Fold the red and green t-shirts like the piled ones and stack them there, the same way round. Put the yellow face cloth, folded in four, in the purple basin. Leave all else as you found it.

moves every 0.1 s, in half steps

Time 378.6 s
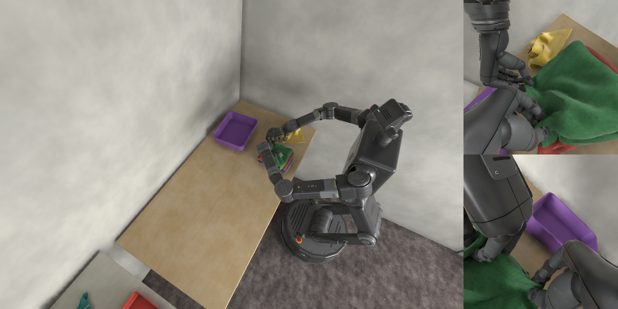C553 R577818518497600502406497535003t517530624i521547625m508548626r487547622l472549609e672770544 L567818491495600502457500410001t516458624i521441626m504443626r487447622l473446610e575764394

hold
hold
R500498500 L500498498
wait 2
L500498498
hold
R502500498 L500500498
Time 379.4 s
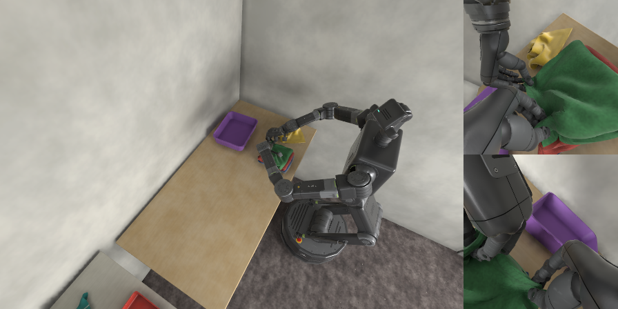C553 R576818518497600502406497535003t517530624i521547625m508548626r487547622l472549609e672770544 L567818490495600502457500410001t516458624i521441626m504443626r487447622l473446610e575764394

R502502498 L498504500
R500504498 L498508500
R500506500 L498508500e500498504
R500504500 L498506498
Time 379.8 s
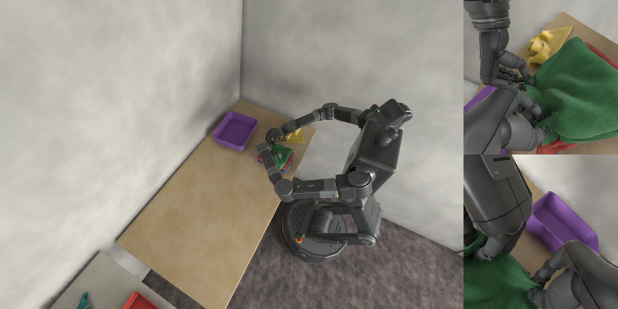C553 R576820518498600502406497535003t517530624i521547625m508548626r487547622l472549609e672770543 L566820491495600502457500410001t516458624i521441626m504442626r487447622l473446610e576764395

hold
L502500498
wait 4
R502496498
hold
hold
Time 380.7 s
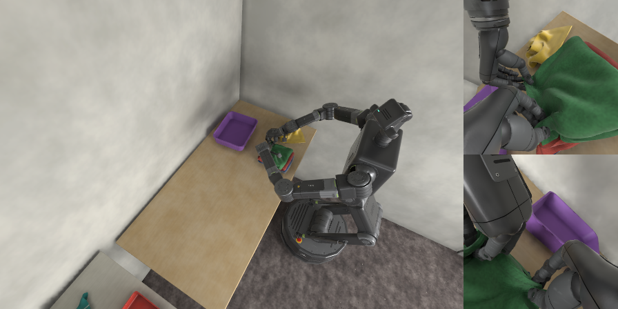C553 R576820518497600502406497535003t517530624i521547625m508548626r487547622l472549609e672770543 L566821491495600502457500410001t516458624i521441626m504442626r487447622l473446610e576764395

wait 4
R498498500t502530488i498483491r500501500 L500498496t503469484
R496496502t501521493i499493497m497498497r499507500l498506501 L498496494t502480491i499510496m500505497r500496501l499495500
R496496502t499503499i500512501m497512500r499518501l497516502 L498496492t500504498i500496499m500492499r500485501l497486501
R496496500t498489501i500522501m497524500r499527501l500525500 L498494492t499522500i500486499m500486499r500481500l499481500
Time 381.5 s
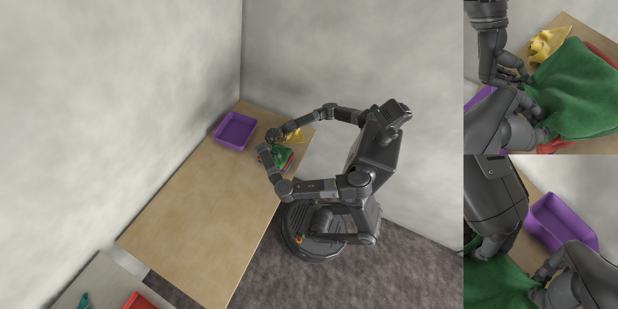C553 R575820518498600502406497535004t517532623i521551626m506552626r487553622l470555610e672770543 L566820490495600502457500410003t516458624i521440625m504440626r487443622l472441610e575764394

R496496500t498486501i500524500m498519500r501519500 L498494494t499525500i500484500m500484499r501486499l501483500
R496494502t498484500i500519499m499514498r502508498 L498494494t499522501i500486500m500488500r501491499l502490499
R496496502t499494500i500509499m499507499r501504499l501505499 L498496494t500508500i500495500m500495500r500495500l501495499
R496496500t500499500i500502500m500504500 L500496494
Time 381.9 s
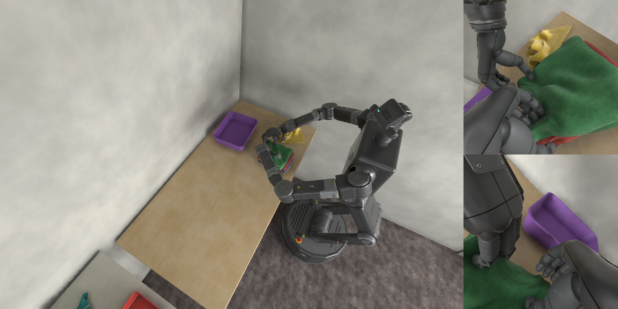C553 R574819519498600502406497535041t515518624i521575625m504573625r488572622l472575609e671770543 L565820489495600502457500410043t515482624i521424625m504425625r488427622l472425609e575764393

R498496500 L500496494i500501500m500501500r500498500
R498494502 L498494494t500499500l500499500
R496496502t500501500 L498494494
R496496500 L498494494
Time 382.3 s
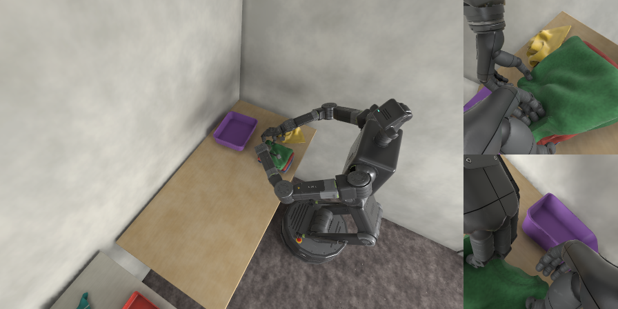C553 R573819519498600502406497535041t515519624i521574625m504575625r487574622l472577609e670769543 L564819488495600502457500410041t515481624i521425625m504425625r488425622l472423609e575764392

R496496500 L498496492
R496496502 L498496494
R498496500 L500496496
hold
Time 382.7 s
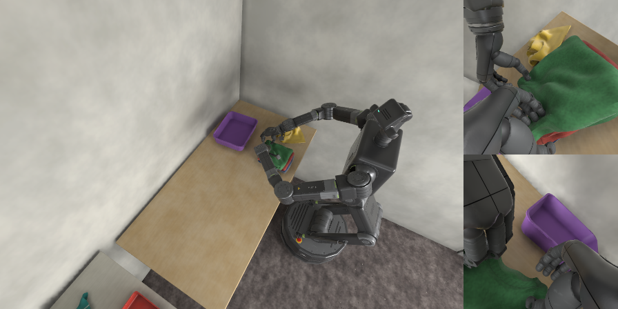C553 R572818520498600502406497535041t515519624i521574625m504575625r487574622l472577609e669769542 L564819486495600502457500410041t515481624i521425625m504426625r488425622l472423609e575763391

hold
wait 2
R496484504 L496488486
R490470508 L488476474
R494460510 L488464474
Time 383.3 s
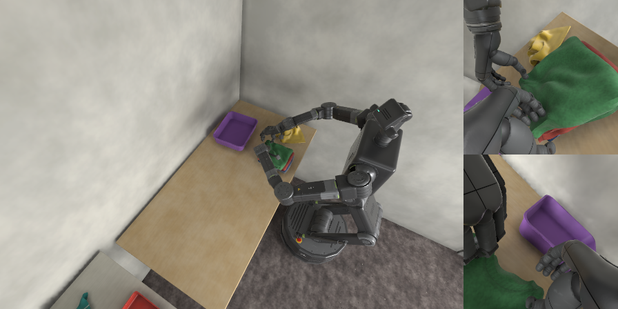C553 R571815521497600502406497535041t515519624i521574625m504575625r487574622l472577609e668768543 L562816484495600502457500410041t515481624i521425625m504426625r488425622l472423609e574762389

R502456508 L496458480
R506452512e502474514 L498454484500498498500
R510454514500502502500e506474516 L500456486502494498500
R516460514502504504500 L500460484506484496500
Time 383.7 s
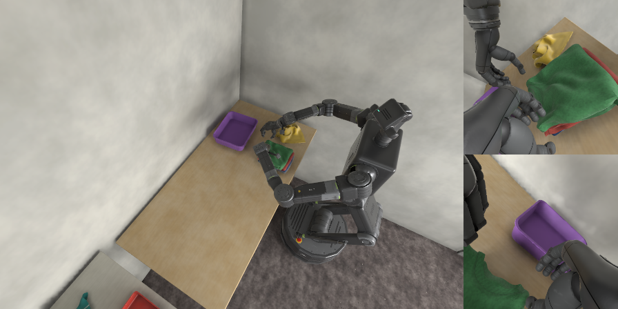C553 R571806523497600502407496536041t515519624i521574625m504575625r487574622l472577609e669763545 L561807480496600503459501409041t515481624i521425625m504426625r488425622l472423609e573759384

R520464514502504506500 L502462480508476494500
R526466518502504508500 L504464476508474494500
R528466520502504508500 L506464478508476494500
R532468520502506506500 L506466480508480494500e500484460
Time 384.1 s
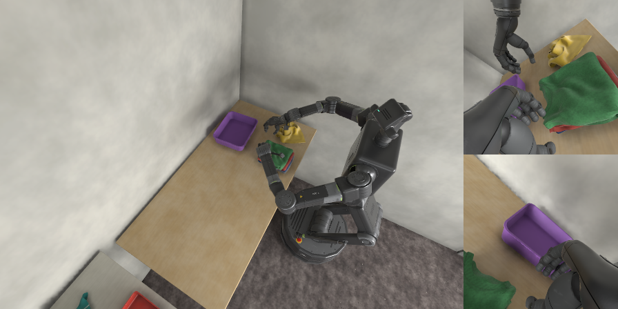C553 R576799527492600504408491539041t515519624i521574625m504575625r487574622l472577609e675761549 L562800476499600509476508403041t515481624i521425625m504426625r488425622l472423609e573757375

R532470522502506506500 L506466480506480494500e500482462
R532472522502504506500 L506466478506480494500
R530474520502504504500 L506468480506482496500
R520482510 L504480486504490498500
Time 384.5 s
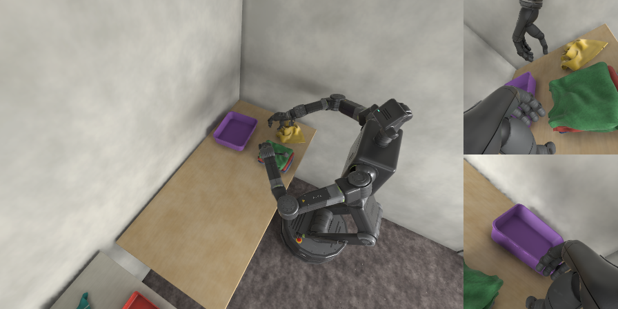C553 R583793532488599506410486542041t515519624i521574625m504575625r487574622l472577609e682759553 L563793472501599513490513401041t515481624i521425625m504426625r488425622l472423609e573754366

hold
hold
hold
R502498500
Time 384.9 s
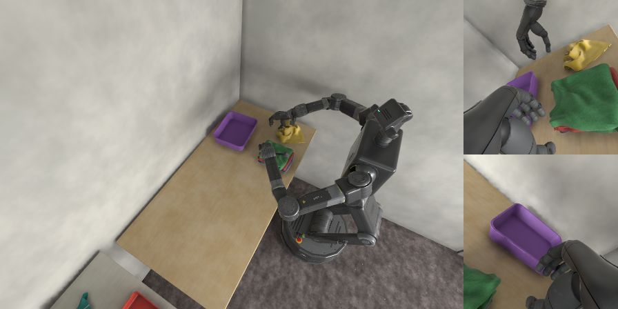C553 R583793532488599506410487542041t515519624i521574625m504575625r487574622l472577609e683759553 L563792472501599514492514401041t515481624i521425625m504426625r488425622l472423609e573754366

R504498502 B500501500
R506496506 B500503500
R508498510 L502498498 B500506500
R508498512 B500508500
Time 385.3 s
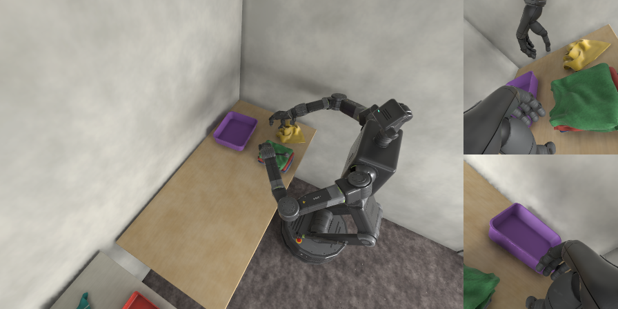C553 R584792533488599506410486542041t515519624i521574625m504575625r487574622l472577609e683759553 L562792471501599514491514401041t515481624i521425625m504426625r488425622l472423609e572754364

R510498512 B500510500
R512496516 B500511500
R514498522 B500513501
R516498524 B500514501
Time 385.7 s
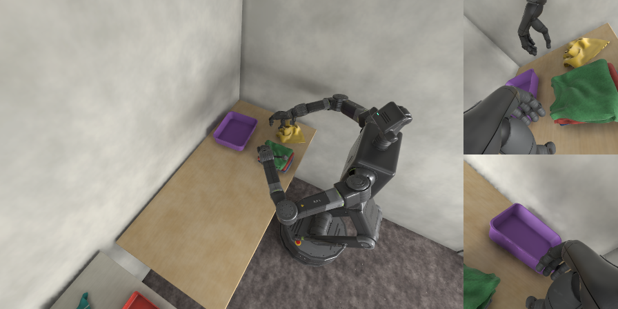C553 R583792532488599506410487542041t515519624i521574625m504575625r487574622l472577609e684758550 L560792466501599514492514401041t515481624i521425625m504426625r488425622l472423609e570754360

R518498526 B500515500
R516496524 B500515500
R518498526 B500516500
R518498526 B500515500
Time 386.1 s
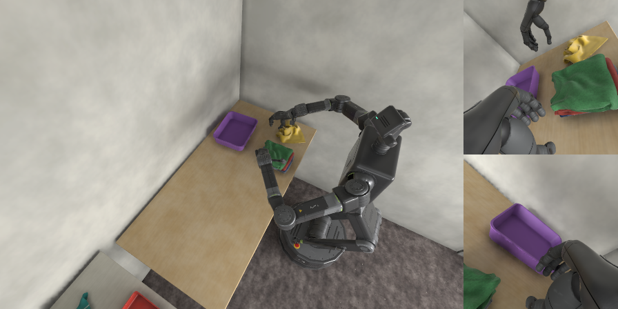C553 R583792532488599506410486542041t515519624i521574625m504575625r487574622l472577609e686757545 L556792460501599514492514401041t515481624i521425625m504426625r488425622l472423609e567754354

R516498526e524488508 B500515500
R516498524e522486508 B500514501
R514498522 B500513501
R512498518 B500511500
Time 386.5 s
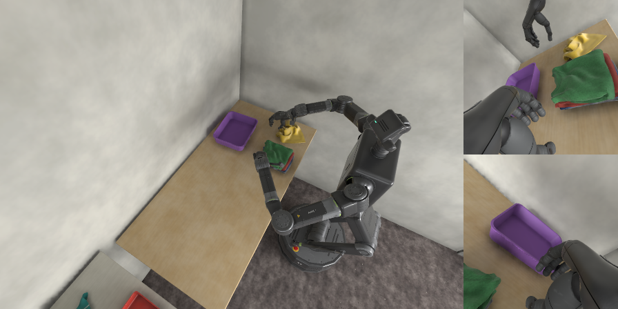C553 R583793532488599506410487542041t515519624i521574625m504575625r487574622l472577609e687755541 L553792455501599514492514401041t515481624i521425625m504426625r488425622l472423609e564754349

R512498516 B500509500
R510498514 B500507500
R508498510 B500505500
B500503500
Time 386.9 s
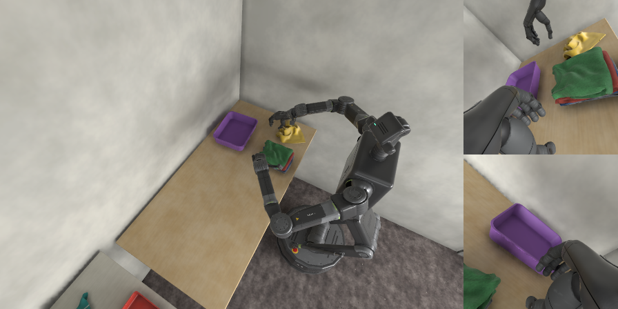C553 R583792532488599506410487542041t515519624i521574625m504575625r487574622l472577609e688754539 L551792452501599514492514401041t515481624i521425625m504426625r488425622l472423609e562754346

hold
R502498500
hold
hold
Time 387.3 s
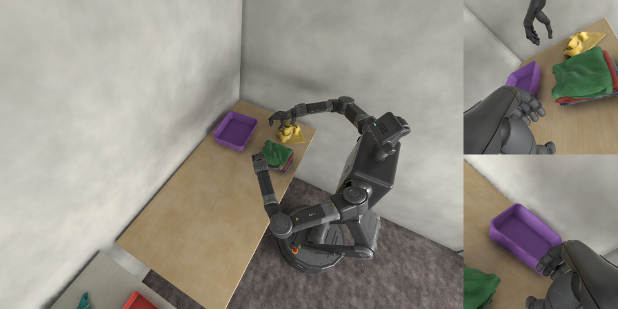C553 R583793532488599506410487542041t515519624i521574625m504575625r487574622l472577609e688754539 L551792452501599514492514401041t515481624i521425625m504426625r488425622l472423609e562754346

hold
hold
Re498518494
Re498542486
Re494554480
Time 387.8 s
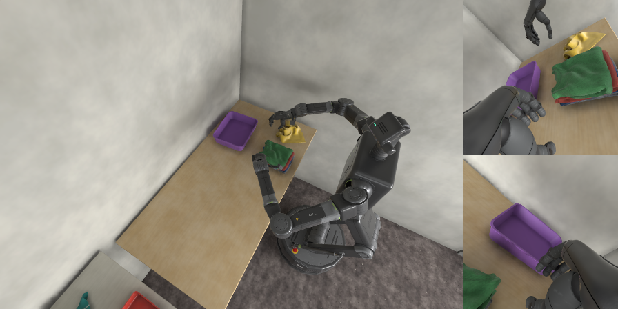C553 R583792532488599505410487542041t515519624i521574625m504575625r487574622l472577609e688758537 L551792452501599514492514401041t515481624i521425625m504426625r488425622l472423609e562754346

Re492558476
Re490556474
Re488556470
Re484558466
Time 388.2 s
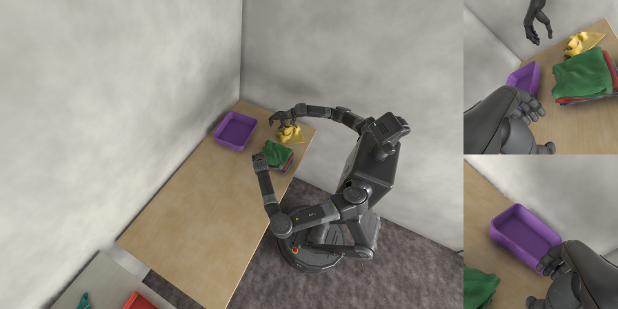C553 R583792532488599505410487542041t515519624i521574625m504575625r487574622l472577609e686770532 L551792452501599514492514401041t515481624i521425625m504426625r488425622l472423609e562754346

Re482560460
Re478560456
Re474556452
R500498498e470554448
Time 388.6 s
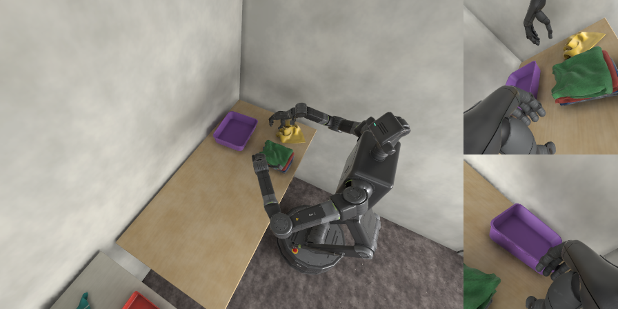C553 R583793532488599505410487542041t515519624i521574625m504575625r487574622l472577609e682783523 L551793452501599514492514401041t515481624i521425625m504426625r488425622l472423609e562754346

Re472544452
R502498498
hold
hold
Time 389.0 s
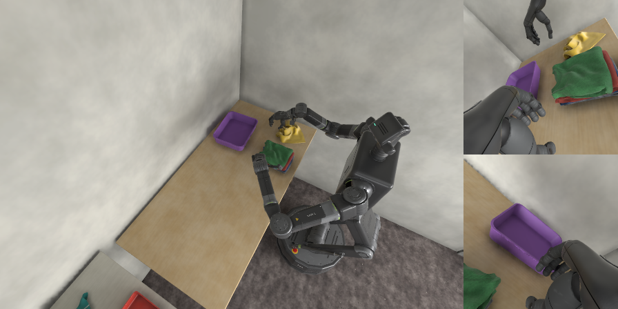C553 R583793532488599506410487542041t515519624i521574625m504575625r487574622l472577609e678788517 L551792452501599514492514401041t515481624i521425625m504426625r488425622l472423609e562754346

hold
R526504508500506500500t500501500i500499500m500499500r500496500l500496500
R552510518500514500500t500507499i500496499m500498499
R566514522500516498500t500502500i500497500m500498500r500497500l500497500
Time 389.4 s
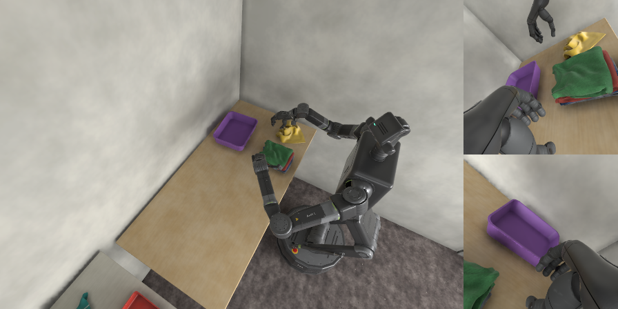C553 R588794534488599506412487546038t515521624i521573625m504574625r487572622l472574609e683789517 L551793452501599514492514401041t515481624i521425625m504426625r488425622l472423609e562754346

R566516520498516498500t500504500
R564518518498518498500t501511498i500494499m500496500
R562518516500518498500t500501500i500499500m500499500
R562520514500518498500t500507498i500495499m500497499
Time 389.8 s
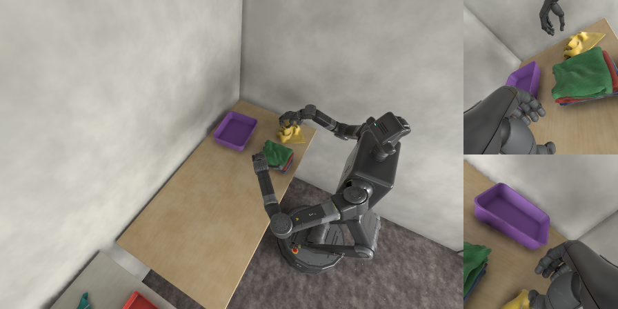C553 R602798538490599507419488557025t516529623i521568625m504571625r487571622l472573609e696791516 L551792452501599514492514401041t515481624i521425625m504426625r488425622l472423609e562754346

R562522512498518498500t499494501i500502501m500499500
R562524510498518498500
R562526508500518498500m500500501
R562528504500516498500
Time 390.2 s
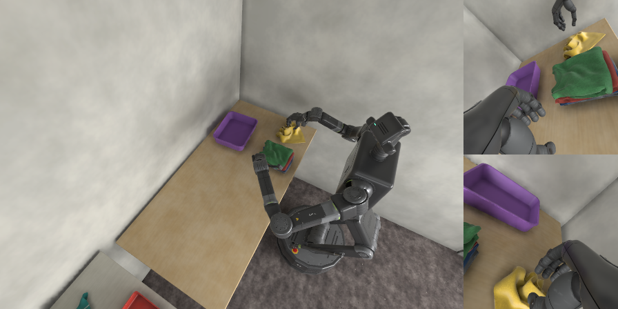C553 R616803540492599507427489568031t515524624i521570626m504570625r487571622l472573609e708793513 L551792452501599514492514401041t515481624i521425625m504426625r488425622l472423609e562754346

R560530502498516498500
R558532502498514498500
R558536500498514498500
R554538500498516496500
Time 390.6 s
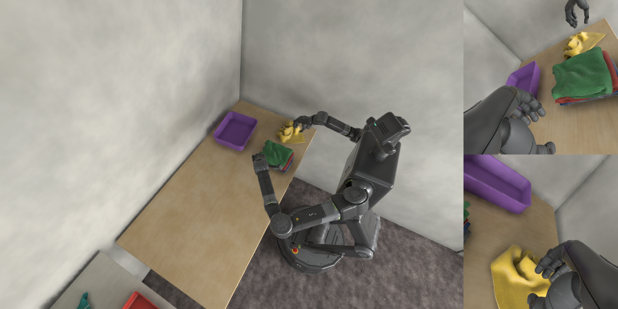C553 R628811541493600507435491575032t515523624i521570626m504570626r487571622l472573609e720794507 L551792452501599514492514401041t515481624i521425625m504426625r488425622l472423609e562754346

R550544498498518496500
R540550496500516498500
R532556494500512500500
R524560496500510500500
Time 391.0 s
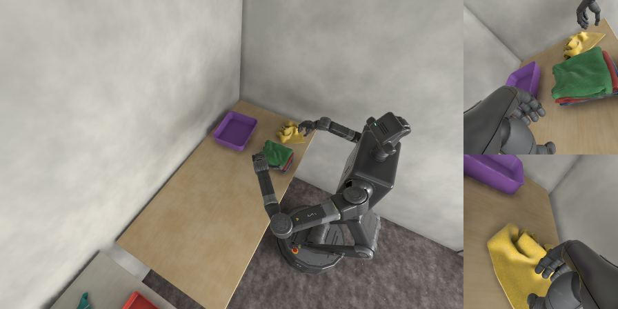C553 R637821540495600506444492582032t515523624i521570626m504570626r487571622l472573609e728796498 L551792452501599514492514401041t515481624i521425625m504426625r488425622l472423609e562754346

R518560498500508500500
R508536498500504500500
R502512498
hold
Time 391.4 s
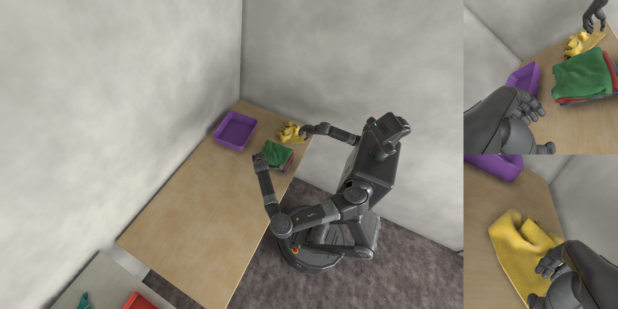C553 R640830540496600506447492584032t515523624i521570626m504570626r487571622l472573609e730798493 L552792452501599514492514401041t515481624i521425625m504426625r488425622l472423609e562754346

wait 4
R498498500
hold
hold
hold
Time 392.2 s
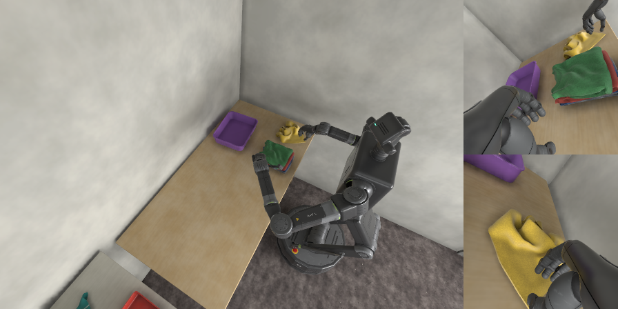C553 R640830540496600506447492584032t515523624i521570626m504570626r487571622l472573609e729798493 L551792452501599514492514401041t515481624i521425625m504426625r488425622l472423609e562754346

R500504500
R500516500
R500526498500502498500
R502530498
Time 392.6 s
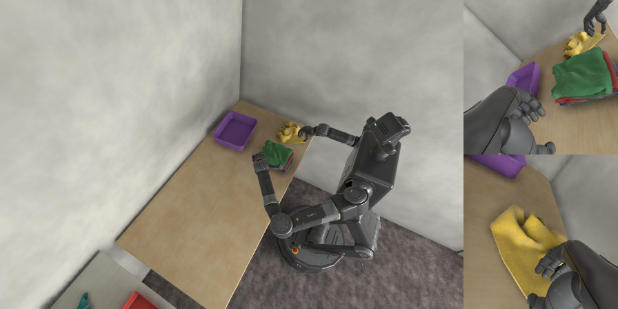C553 R640834540497600506447493585032t515523624i521570626m504570626r487571622l472573609e729798492 L551792452501599514492514401041t515481624i521425625m504426625r488425622l472423609e562754346

R500528500
R500528500
R500524498
R502514498
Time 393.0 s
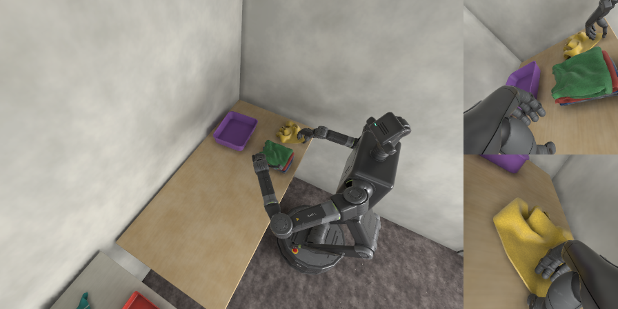C553 R640839540496600506448493585032t514523624i521570626m504570626r487571622l472573609e729800490 L552792452501599514492514401041t515481624i521425625m504426625r488425622l472423609e562754346

R502510498
R500508500
R500506500t501499501
Rm500501500
hold
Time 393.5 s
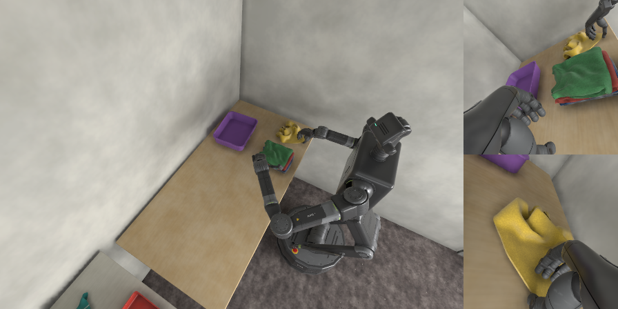C553 R640839540496600506448493585032t514524624i521570626m504570625r487571622l472573609e729800490 L552792452501599514492514401041t515481624i521425625m504426625r488425622l472423609e562754346

R502504498i501501500
Rm500501499
hold
Ri500500499
Rt501498500m500499500
Rm500499501
R500504500
Rt502498501i500500501
Rt501504500i500497501m500496500r500494500l501495500
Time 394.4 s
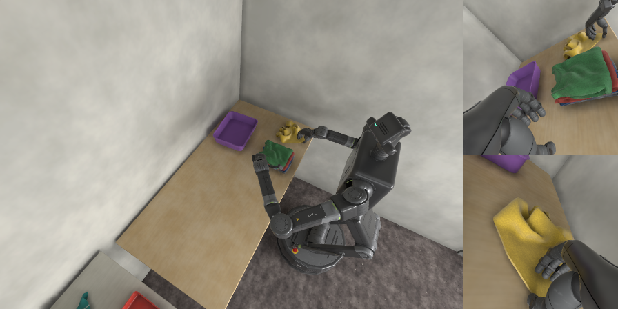C553 R640839540496600506448493585032t515524624i521570625m504570625r487571622l472573609e729800490 L552792452501599514492514401041t515481624i521425625m504426625r488425622l472423609e562754346

Rm500495500
Rt500505500i500495500m500495500r500494500l500495500
Rt500505500i500494500m500495500r500494500l500495500
Rt500505500i500494500m500495500r500494500l500495500
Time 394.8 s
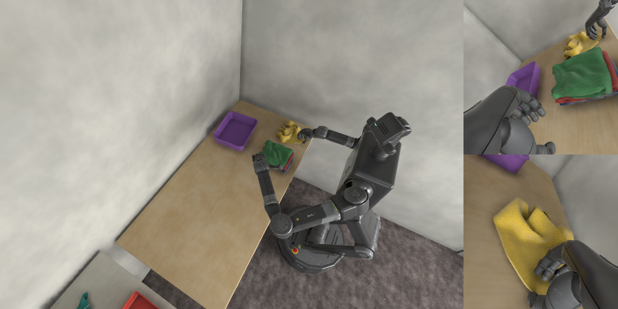C553 R640839540496600506448493585024t515526625i521566626m504565625r487564622l472567609e729800490 L552792452501599514492514401041t515481624i521425625m504426625r488425622l472423609e562754346

Rt500506500i500494500m500495500r500494500l500495500
Rt500506500i500494500m500495500r500494500l500495500
Rt500506500i500494500m500494500r500494500l500495500
Rt500506500i500494500m500494500r500494500l500495500
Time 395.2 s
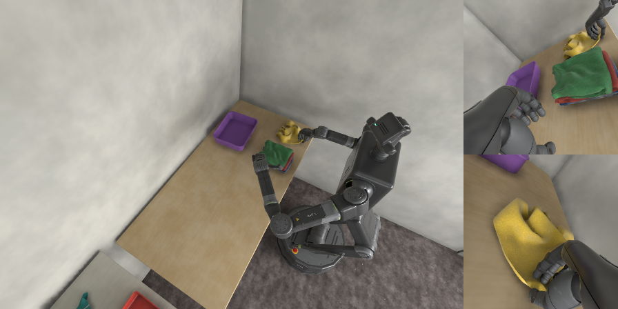C553 R639839540496600507448492585012t515532625i521559626m504560626r487556622l472561609e729800490 L551792452501599514492514401041t515481624i521425625m504426625r488425622l472423609e562754346

R502506498t500506500i500493500m500494500r500494499l500495500
Rt500506499i500493499m500494499r500494499l500495500
Rt500507500i500492499m500494500r500494500l500495500
Rt500507499i500492498m500494499r500496500l500495500
